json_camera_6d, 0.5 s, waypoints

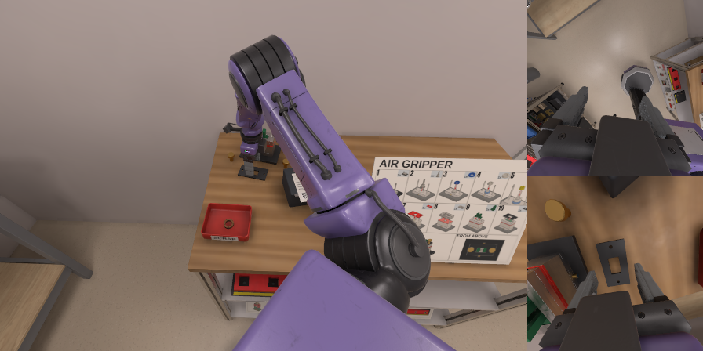R -38 -40 853, 0 65 76, -26 73 -63, 68. L -544 241 5, 0 65 76, 64 -58 50, 94. Base. Head -50 49. Camera 670, 0 -65 -76
{"right": {"position": [-0.038, -0.040, 0.853], "rotation": [0.966, 0.197, -0.168, -0.259, 0.732, -0.630], "gripper": 0.068}, "left": {"position": [-0.544, 0.241, 0.005], "rotation": [-0.769, -0.486, 0.415, 0.639, -0.585, 0.499], "gripper": 0.094}, "base": [0.000, 0.000, 0.000], "head": [-0.878, 0.864]}

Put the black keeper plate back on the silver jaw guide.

{"right": {"position": [-0.039, -0.019, 0.880], "rotation": [0.966, 0.197, -0.169, -0.260, 0.732, -0.630], "gripper": 0.068}, "left": {"position": [-0.544, 0.241, 0.005], "rotation": [-0.769, -0.486, 0.415, 0.639, -0.585, 0.500], "gripper": 0.094}, "base": [0.000, 0.000, 0.000], "head": [-0.875, 0.864]}
